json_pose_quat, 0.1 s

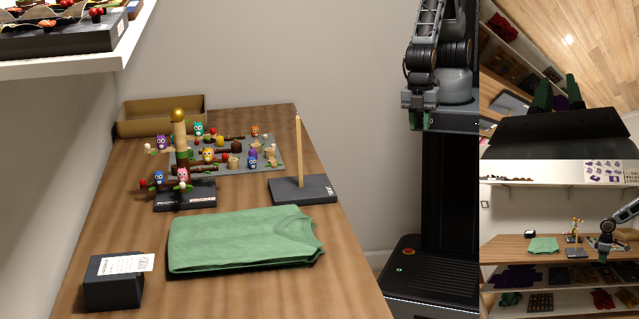R 498 -5 974, 0 0 -100, 1 100 0, 26. Base. Camera 2384 402 1594, -83 -43 -34, -44 90 -8
{"arm": {"position": [0.498, -0.005, 0.974], "rotation": [0.000, 0.003, 1.000, 0.002], "gripper": 0.026}, "base": [0.000, 0.000, 0.000]}

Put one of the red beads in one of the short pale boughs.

{"arm": {"position": [0.499, -0.003, 0.974]}, "base": [-0.023, 0.000, -0.029]}
